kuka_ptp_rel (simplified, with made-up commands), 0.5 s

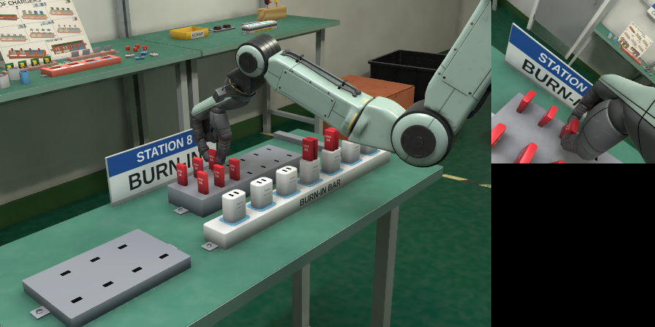R joints 5 19 96 -9 -79 13, 695 -69 77, 0 0 -100, 94 -33 0, 8, tips 19 36 148, 21 73 150, 8 53 85, -14 49 76. Torso joints 677. Camera 119 976 540, 40 -84 -38, -91 -42 -3

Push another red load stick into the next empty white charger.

PTP_REL {A1 -0.09, A2 0.79, A3 11.24, A4 0.15, A5 -11.83, A6 -1.35}
GRIP(0.0)
SET_middle({middle_x 0.1, middle_y 0.2, middle_z -5.5})
SET_ring({ring_x 0.0, ring_y 1.1, ring_z -4.7})
